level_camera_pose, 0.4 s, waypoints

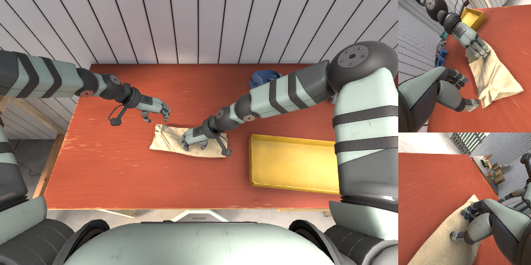R -15 634 273, 0 100 -1, -100 0 0, 42, tips 13 12 104, 17 67 105, 3 67 105, -11 67 102. L -150 581 359, 1 100 0, -99 1 -16, 44, tips 12 -11 105, 18 -68 106, 3 -68 105, -11 -68 102. Base. Head 0 62. Camera 1515, 0 88 47, 100 0 0
R496659318500600499400500500042t500500500i500500500m500500500r500500500 L463645340501600500401501484044t500500500i500500500m500500500r500500500 B500500500 E500500

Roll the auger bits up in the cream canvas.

R496659318500600499400500500043 Li500501500 E501499
